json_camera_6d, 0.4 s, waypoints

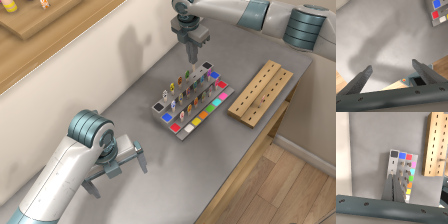R 91 -191 1063, 14 51 85, 71 55 -45, 1. L -128 183 786, 8 56 82, 88 -43 21, 128. Base. Camera 952, -8 -56 -82
{"right": {"position": [0.091, -0.191, 1.063], "rotation": [0.694, -0.662, 0.282, 0.705, 0.548, -0.450], "gripper": 0.001}, "left": {"position": [-0.128, 0.183, 0.786], "rotation": [-0.474, -0.702, 0.531, 0.876, -0.435, 0.208], "gripper": 0.128}, "base": [0.000, 0.000, 0.000]}

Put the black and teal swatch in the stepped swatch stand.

{"right": {"position": [0.093, -0.174, 1.086], "rotation": [0.694, -0.662, 0.282, 0.706, 0.548, -0.449], "gripper": 0.000}, "left": {"position": [-0.128, 0.183, 0.786], "rotation": [-0.475, -0.702, 0.531, 0.876, -0.435, 0.208], "gripper": 0.128}, "base": [0.000, 0.000, 0.000]}
